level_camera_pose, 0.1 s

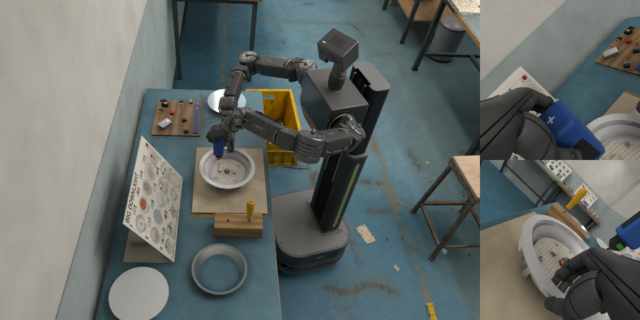R 21 1336 1299, 0 99 -15, 1 -15 -99, 14, tips 15 28 104, 20 54 106, 6 54 105, -9 36 47, -18 35 43. L -30 1171 1178, 1 100 7, 98 1 -18, 36, tips 15 -13 104, 20 -62 105, 6 -61 105, -9 -36 47, -18 -35 42. Base. Camera 1410, 4 74 68, 100 -5 0
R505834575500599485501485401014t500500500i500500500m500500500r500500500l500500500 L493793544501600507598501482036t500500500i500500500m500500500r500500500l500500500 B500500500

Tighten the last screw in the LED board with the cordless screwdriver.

R505834575500599486502486401000t502532483i497481492m499485492r500499500 L492792540502600507593500464021t502464487i498518495m499516494
